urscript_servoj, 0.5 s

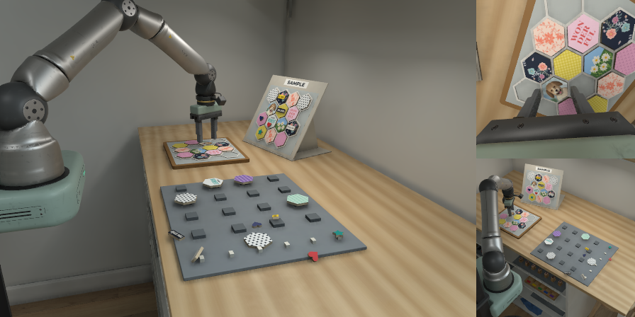R joints -45 51 -13 78 13 52 89, 538 371 861, 0 0 -100, -87 -49 0, 56. Torso joints 514. Camera 264 -940 1230, 27 91 -32, 96 -29 0
servoj([-0.7812, 0.8874, -0.2293, 1.3677, 0.2215, 0.9137, 1.5530])
rq_move(125)
set_torso([0.514])

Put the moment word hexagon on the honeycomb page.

servoj([-0.6815, 0.6731, -0.2409, 1.6819, 0.2029, 0.8102, 1.3912])
rq_move(111)
